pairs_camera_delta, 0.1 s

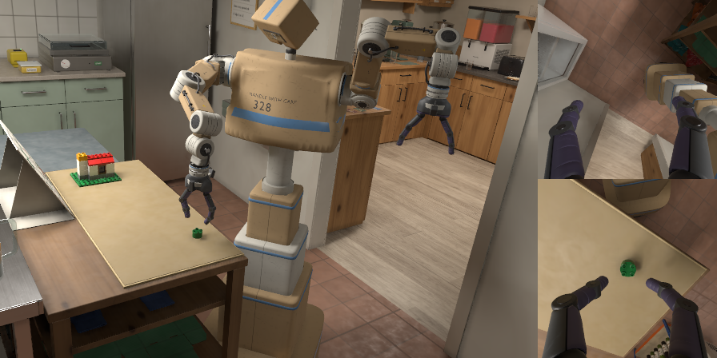R -226 119 1611, -9 92 38, 89 25 -39, 55, tips 0 -36 146, 0 35 147. L 462 -98 1508, -9 92 39, -95 -19 23, 126, tips 0 75 146, 0 -74 147. Base. Camera 831, 9 -92 -38

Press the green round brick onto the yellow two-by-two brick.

R: position x=-1 y=+15 z=+8 rotation rx=+0.0 ry=+0.4 rz=+0.2 grip=-9 thumb thumb_x=+0 thumb_y=+5 thumb_z=+0 index index_x=+0 index_y=-5 index_z=+0 | L: position x=+1 y=+1 z=+0 | base forward=+0 left=+0 turn_left=+0.0
